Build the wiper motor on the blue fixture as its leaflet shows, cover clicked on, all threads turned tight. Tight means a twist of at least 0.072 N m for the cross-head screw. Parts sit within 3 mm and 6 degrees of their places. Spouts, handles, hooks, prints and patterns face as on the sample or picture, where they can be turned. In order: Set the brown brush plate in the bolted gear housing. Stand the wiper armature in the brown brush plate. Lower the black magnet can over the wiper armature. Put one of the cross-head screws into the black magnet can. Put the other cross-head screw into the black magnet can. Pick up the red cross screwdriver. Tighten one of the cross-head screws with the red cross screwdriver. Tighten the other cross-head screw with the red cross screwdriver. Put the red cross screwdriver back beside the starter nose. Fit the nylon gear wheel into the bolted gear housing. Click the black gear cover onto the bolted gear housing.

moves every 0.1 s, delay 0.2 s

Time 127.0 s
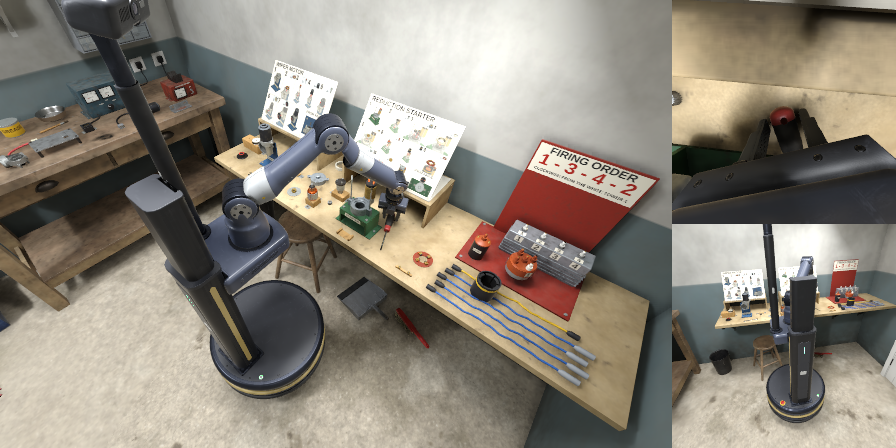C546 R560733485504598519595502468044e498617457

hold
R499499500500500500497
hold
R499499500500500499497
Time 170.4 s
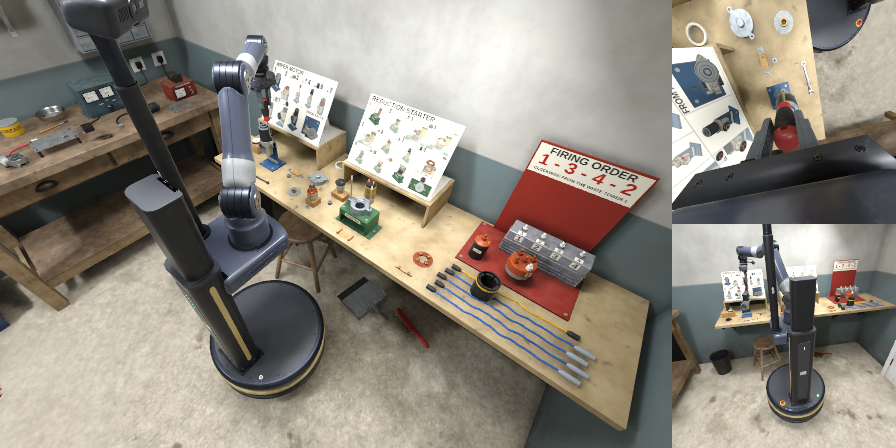C546 R424650568498600498431497428031e425588485

R500501499500523499500
hold
hold
hold
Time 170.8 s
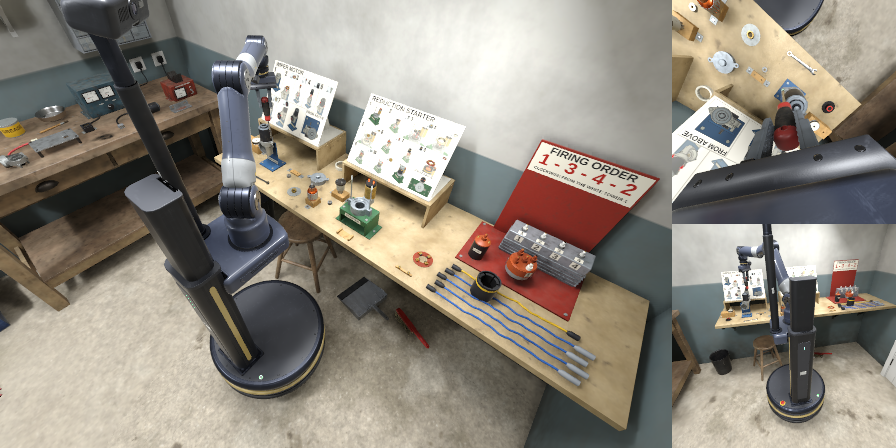C546 R424650568498600498403498477031e425588485

R501499499500501500500
R501497499500499500500
R501496498500487500500
R501497498501473500500
R501499499501462500500
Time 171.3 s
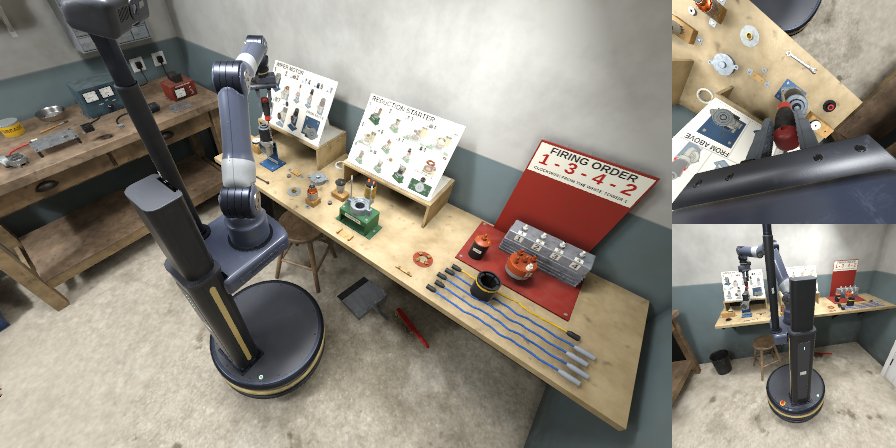C546 R425649568498600498404498473031e425588485

R500499499500455500500
R500499498500452500500
R501499498500452500500
R501499498500453501500
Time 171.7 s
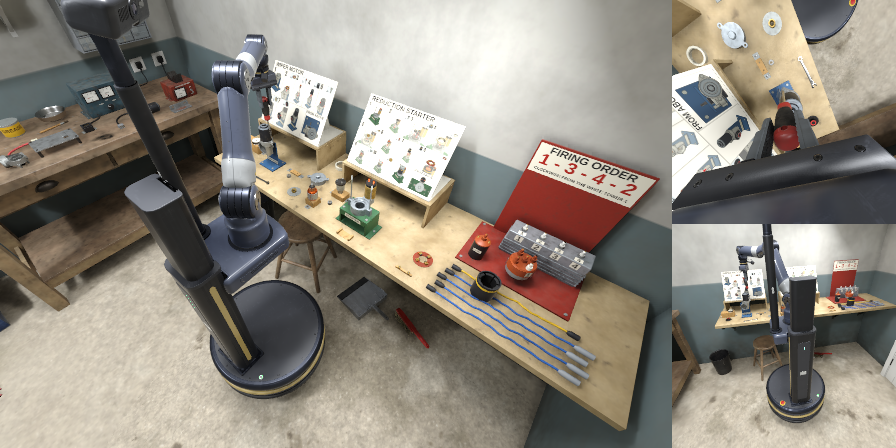C546 R425649568498600498429497430031e425588485

R500499499500454501500
R501499499500458500500
R501500498500465500500
R500502498500480500500
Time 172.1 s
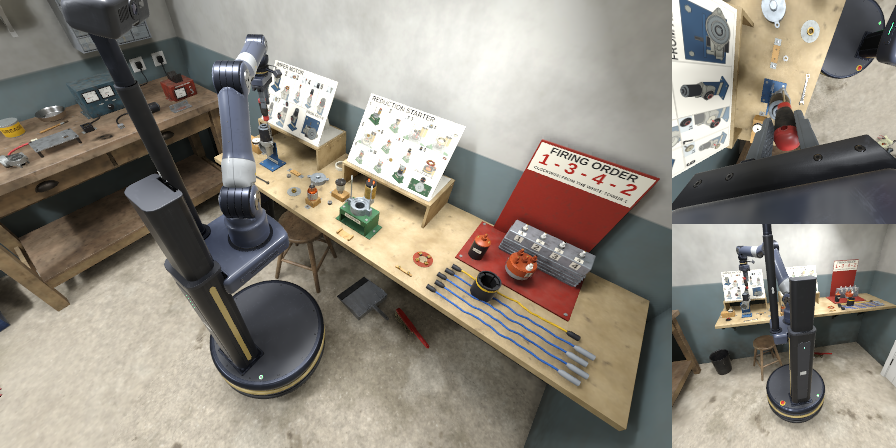C546 R425649568498600497501497400031e425588485

R500503498500496500500
R501503499500516500500
R501502499500532500500
R501502499500538500500
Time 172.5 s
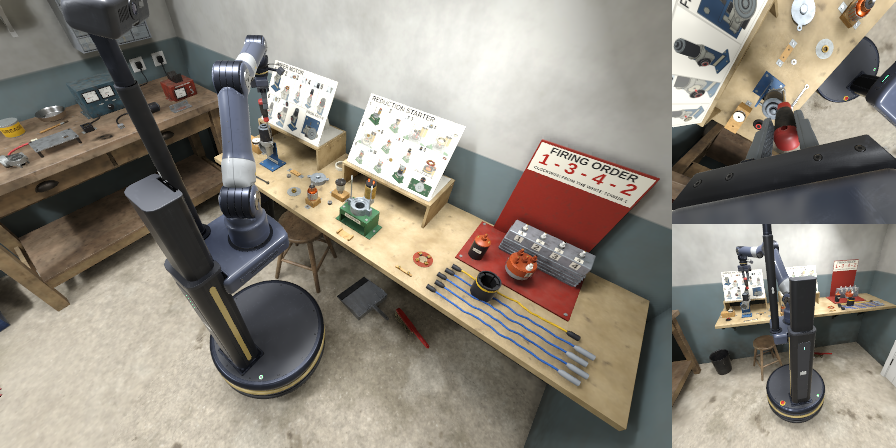C546 R424650568499600497521497402031e425588485

R500502499500536500500
R500502499500523499500
hold
R501502499500503500500
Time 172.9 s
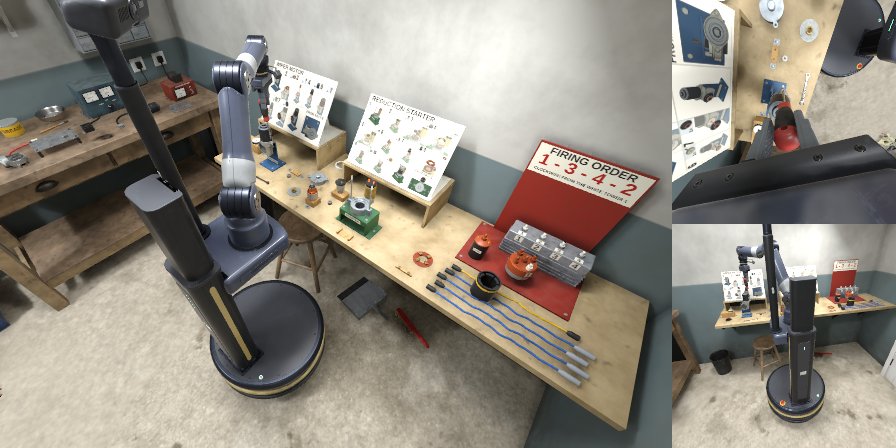C546 R425650568498600497473497404031e425588485

hold
R501502499500501500500
R501501499500498500500
R501499499500495500500
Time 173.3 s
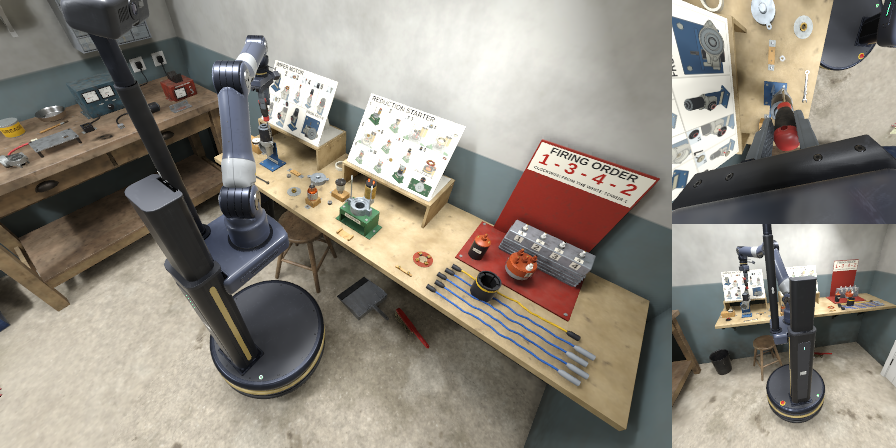C546 R425650568498600497470497405031e425588485

R500497499500495500500
R500495499
R502490498
R504483496500498499500
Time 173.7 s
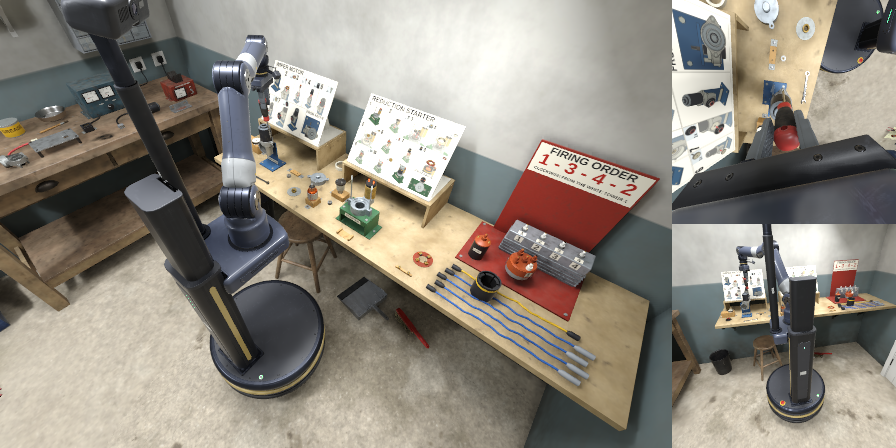C546 R424649568498600497476497403031e425588485

R506471493500489497500
R507462491500479496500
R504461492500468495500
R500467495500459495500
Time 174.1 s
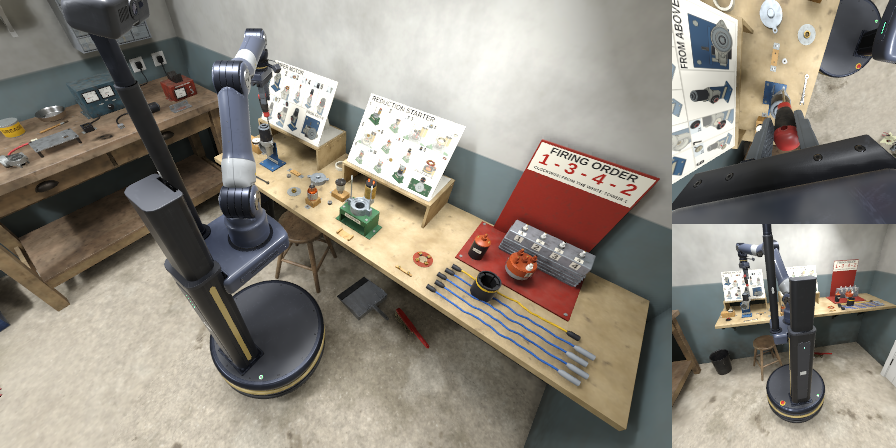C546 R426640567501600497487497401031e425587484

R495477499500452496500
R492486502500448496500
R489492505500446496500
R488494507499446496500
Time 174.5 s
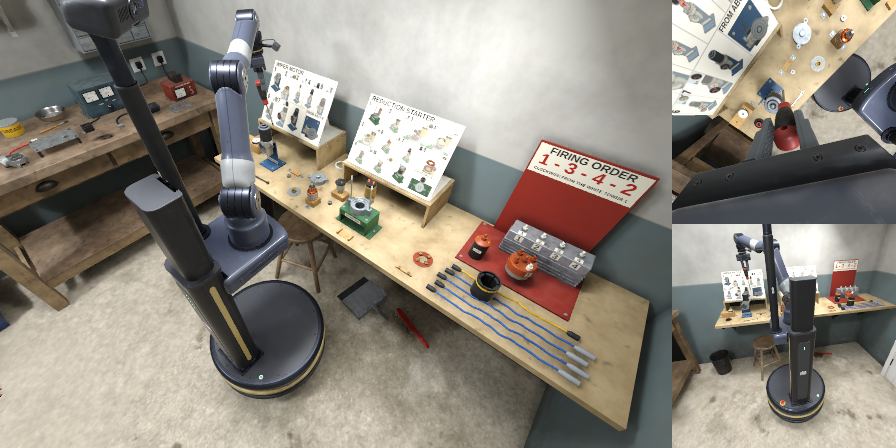C546 R426627566508600501550497414031e423587482

R488497508499447495500
R486499508499446495500
R486499507499447496500
R486499507498447496500
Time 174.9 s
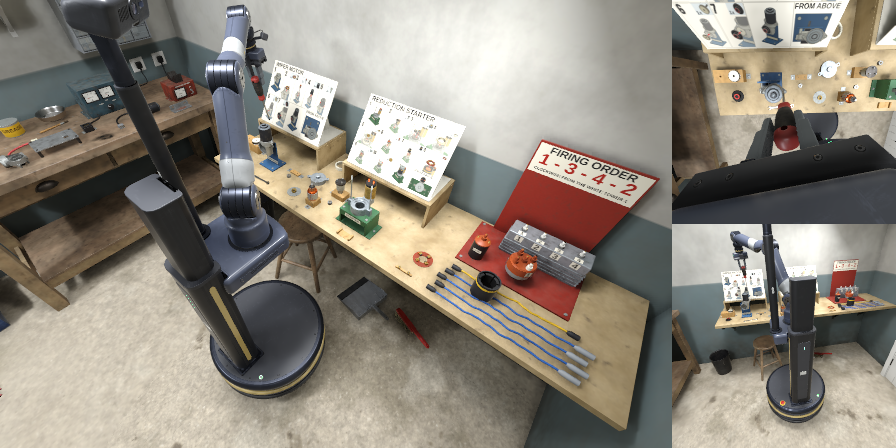C546 R420626569510599508597492478031e421587483

R485498507498447496500
R484497507498446496500
R483496506499446496500
R484496506499446496500
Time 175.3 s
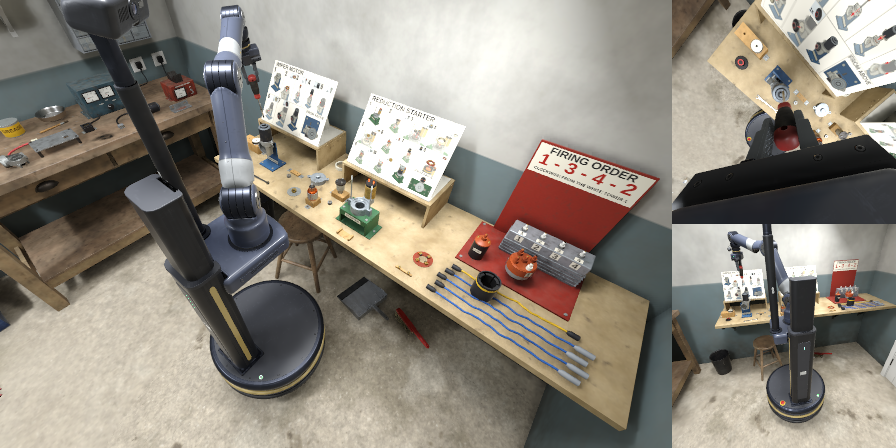C546 R413625573506599512582488556031e419588485

R485498506499446496500
R487503507498447495500
R491511507497447495500
R495520508495448495500
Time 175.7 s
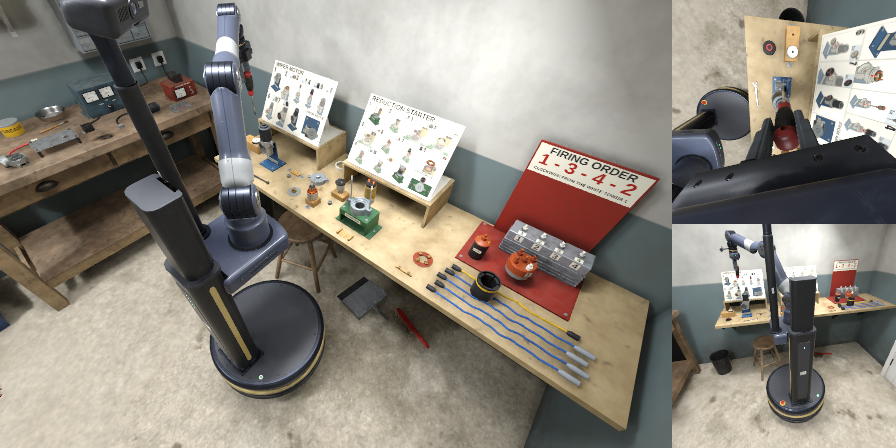C546 R406625576500599514514487598031e417591489

R502529508493454496500
R507534508492462497500
R511530505494475498500
R511522501497486499500
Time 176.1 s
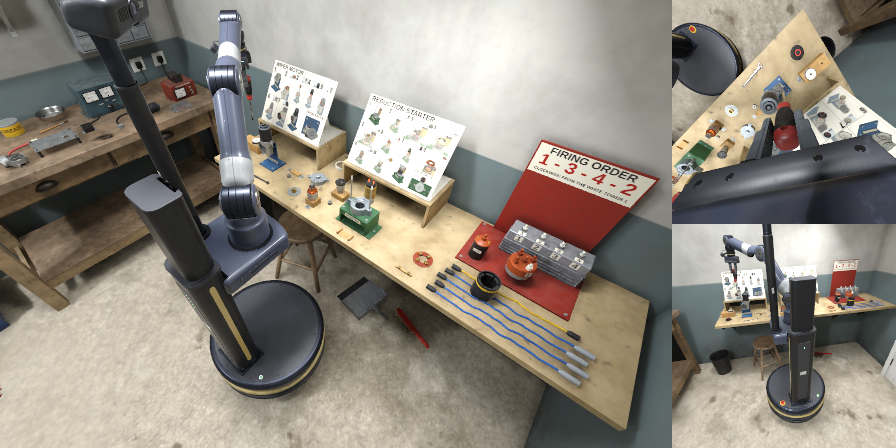C546 R405635580499600504444496583031e417597498

R509515499499494500500
R506510499500498500500
hold
R501500498
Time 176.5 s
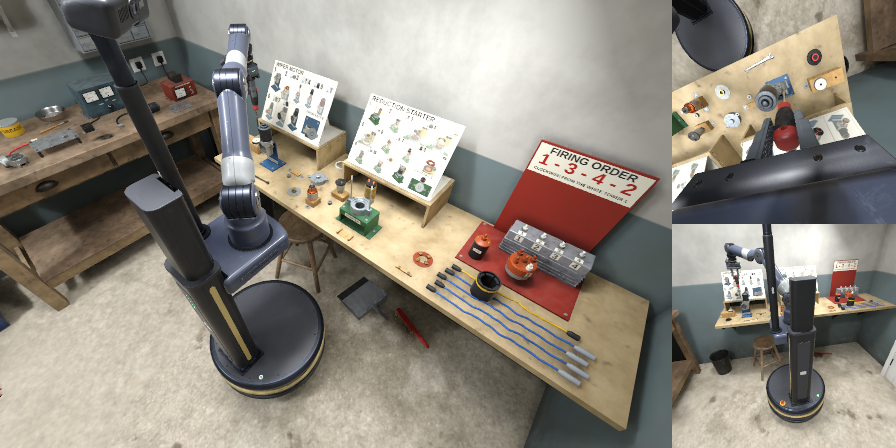C546 R409645581499600499429500570031e419598499

hold
hold
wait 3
R503501496500509500500
R505502494500518500500
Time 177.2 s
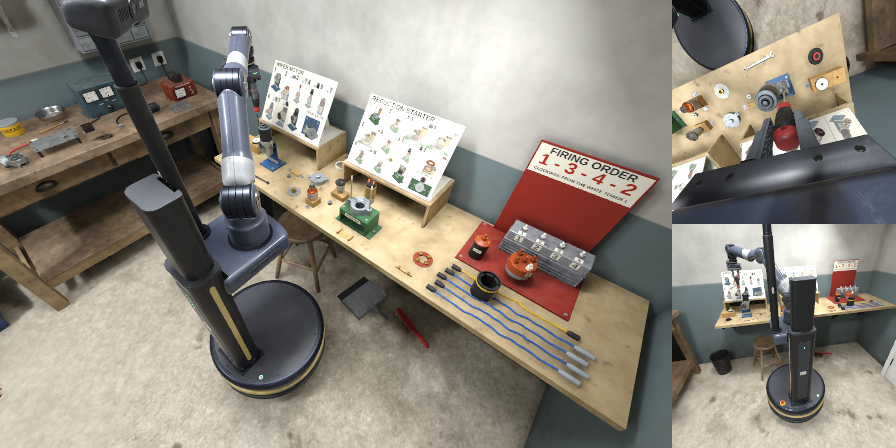C546 R409645581499600499429500570031e419598498

R504502496500521500500
R502503498500520500500
R500503498500513500500
R500502498
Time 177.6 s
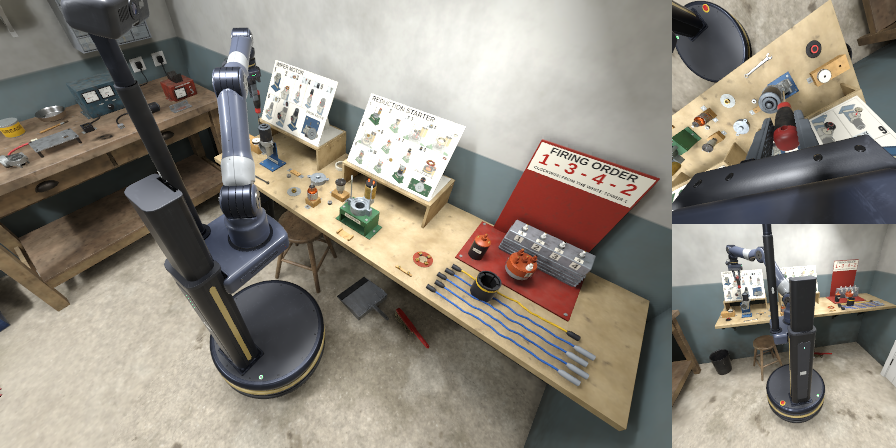C546 R410647580499600499449500586031e419597497

R500502499
R501504499
R501504499
R500504498500501500500
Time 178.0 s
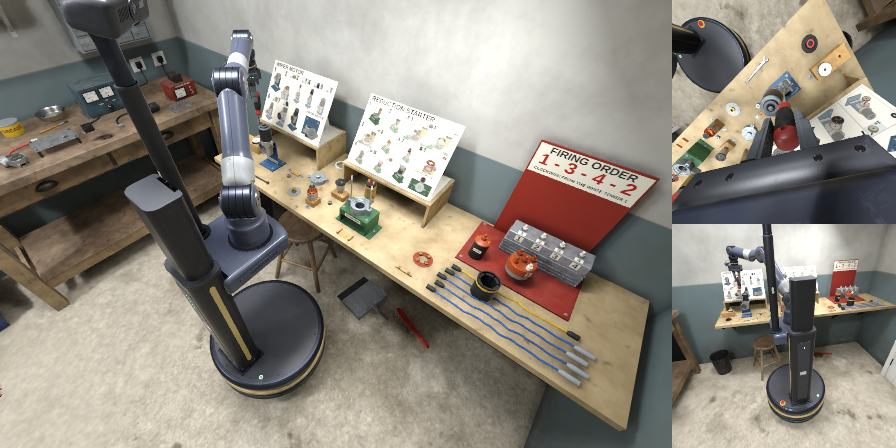C546 R410649580500600499456501590031e419597497

R500504499500506500500
R500504499500514500500
R501504499500525500500
R501504499500535500500
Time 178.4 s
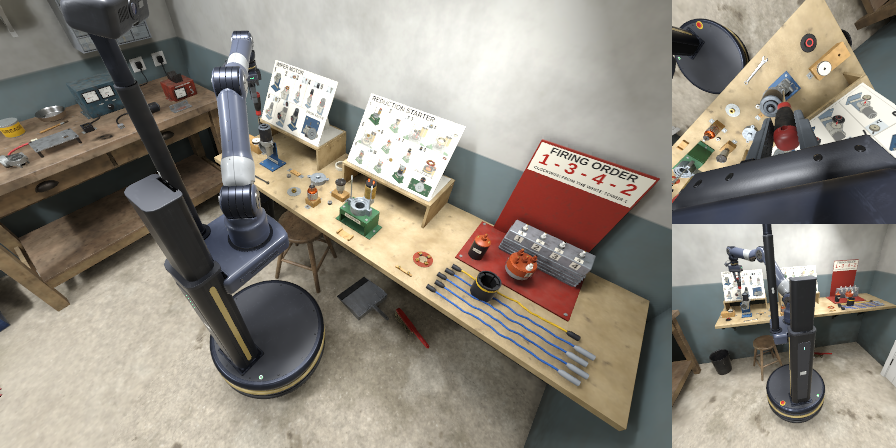C546 R410649580500600500462500592031e419596497

R501504499500544500500
R501504499499551500500
R501504499500555500500
R501504499500555500500
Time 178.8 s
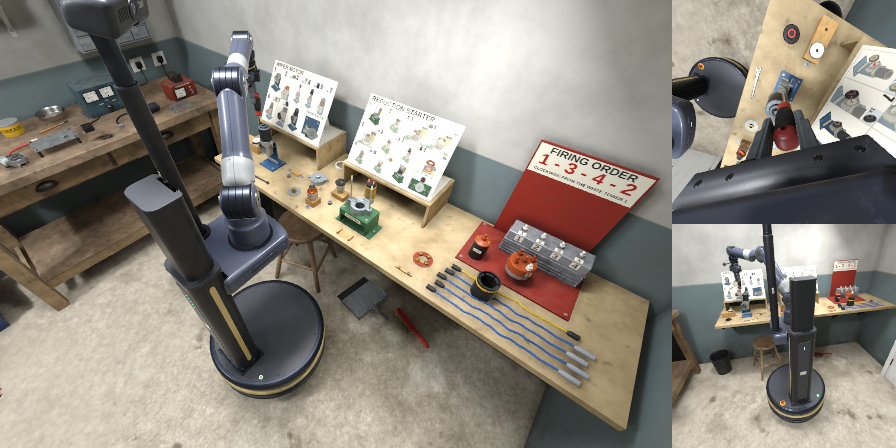C546 R410649580500600499518501598031e419597497

R500504499500554500500
R500504499500554500500
R501504499500554500500
R501504499500554500500
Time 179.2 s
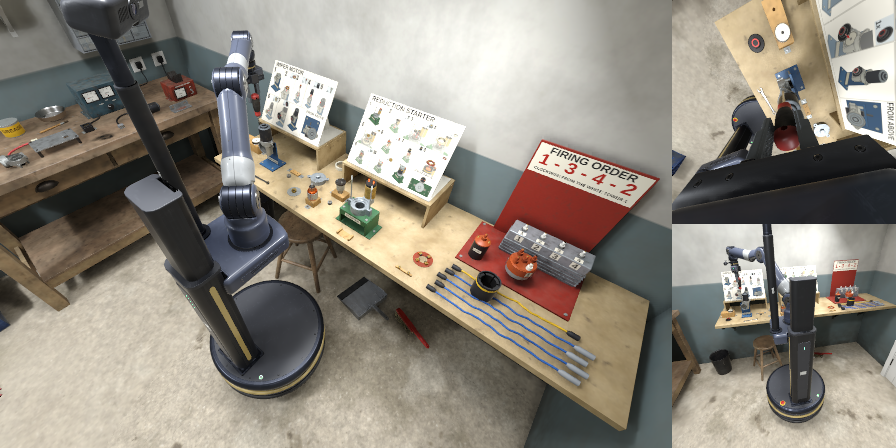C546 R410649580501600498585500553031e419597497

R501504499500555500500
R501504499500555500500
R501504499500554500500
R501504499500555500500
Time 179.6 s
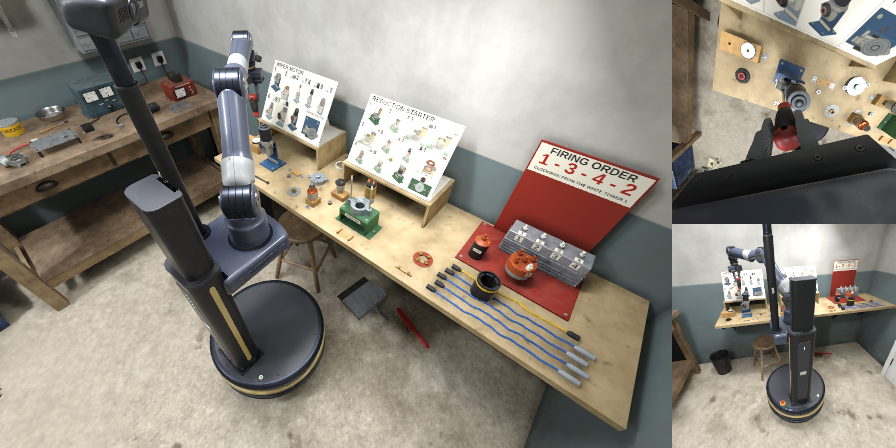C546 R410649580500600497597499474031e419597498

R501504499500555500500
R501504499500555500500
R501504499500555500500
R501504499500555500500
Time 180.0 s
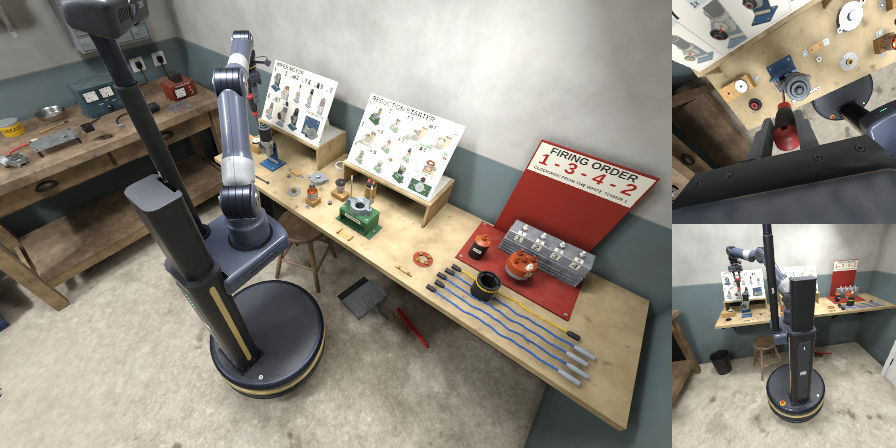C546 R410649580499600497546498411031e419597498

R501504499500555500500
R501504499500555500500
R501504500499555500500
R500504500499554499500
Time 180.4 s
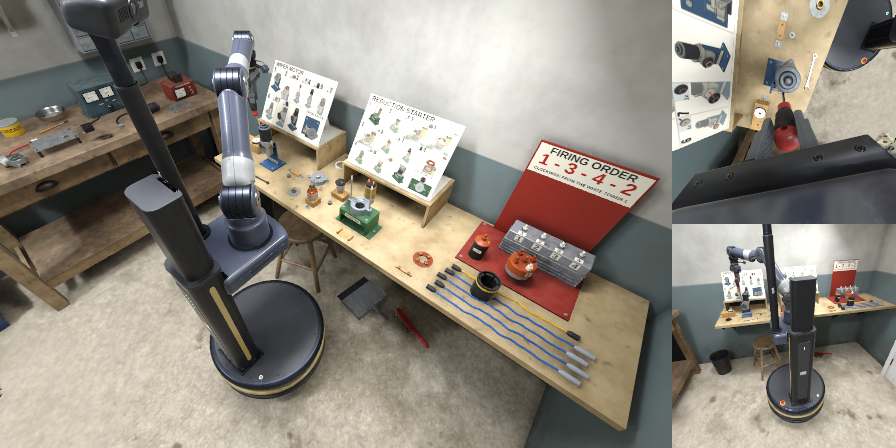C546 R410649580498600498467497406031e420597497

R500504499500547499500
R501504498500540500500
R501503499500523500500
hold
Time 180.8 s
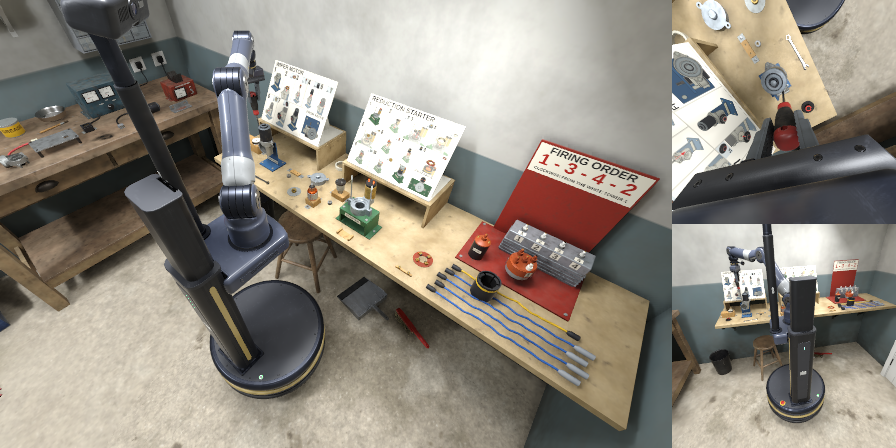C546 R410649580498600499411498454031e420597497

hold
hold
R501500499
R501497499500497500500
R501496499500484500500
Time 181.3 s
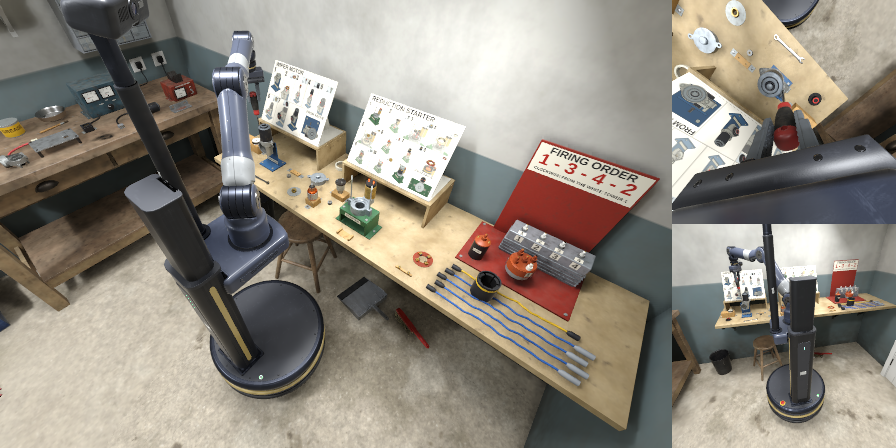C546 R410649580498600499406498466031e419597497

R501496498500469500500
R501498498500456500500
R501499498500449500500
R500499498500446500500
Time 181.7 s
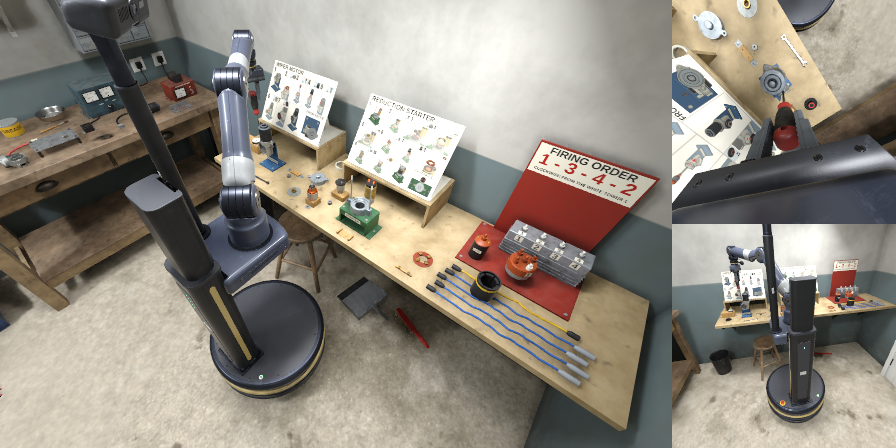C546 R410648580498600498422497437031e420597497

R500499499500446500500
R500499499500446500500
R501499498500445501500
R501499498500446501500
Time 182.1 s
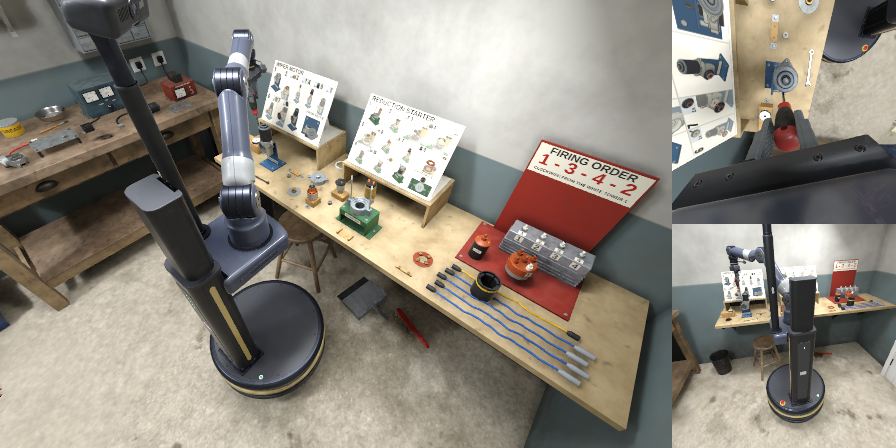C546 R410648580499600497493497400031e419598498

R501499499500445500500
R500499499500446500500
R500499499500445500500
R501499499500446500500
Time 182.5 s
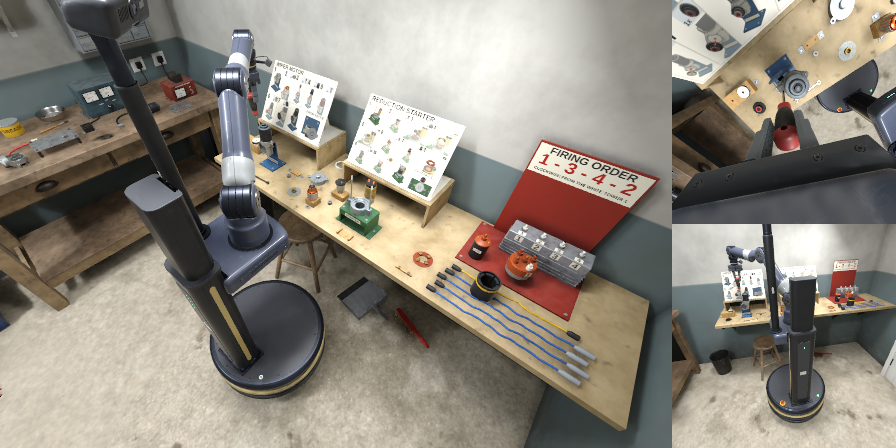C546 R410648580500600497569498428031e419598498

R500499498500446500500
R500499498500445500500
R501499499500445500500
R501499499500445500500
